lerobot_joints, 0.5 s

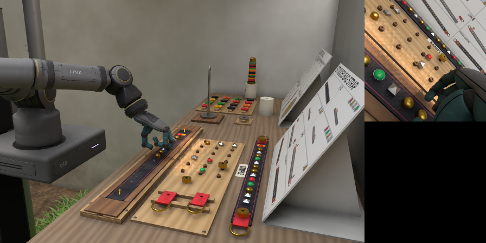R joints 79 72 96 136 -107 63 68, 444 16 811, 0 1 -100, 100 -1 0, 18, tips 14 19 91, 13 63 96, 5 37 62. Torso joints 432. Base. Camera 778 -742 1140, -32 91 -28, 94 33 1
{"j1.pos": 79.0, "j2.pos": 71.6, "j3.pos": 95.6, "j4.pos": 135.8, "j5.pos": -107.4, "j6.pos": 62.8, "j7.pos": 68.2, "grip.pos": 23, "thumb_x.pos": 14.4, "thumb_y.pos": 18.9, "thumb_z.pos": 91.0, "index_x.pos": 12.8, "index_y.pos": 63.0, "index_z.pos": 96.3, "middle_x.pos": 5.5, "middle_y.pos": 36.6, "middle_z.pos": 62.4, "t1.pos": 432.0, "forward.pos": 0.0, "left.pos": 0.0, "turn_left.pos": 0.0}

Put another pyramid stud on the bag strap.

{"j1.pos": 43.3, "j2.pos": 69.9, "j3.pos": 86.6, "j4.pos": 107.3, "j5.pos": -108.7, "j6.pos": 73.1, "j7.pos": 82.6, "grip.pos": 21, "thumb_x.pos": 14.5, "thumb_y.pos": 19.0, "thumb_z.pos": 91.0, "index_x.pos": 13.7, "index_y.pos": 59.4, "index_z.pos": 91.6, "middle_x.pos": 5.5, "middle_y.pos": 36.7, "middle_z.pos": 61.7, "t1.pos": 432.6, "forward.pos": 0.0, "left.pos": 0.0, "turn_left.pos": 0.0}
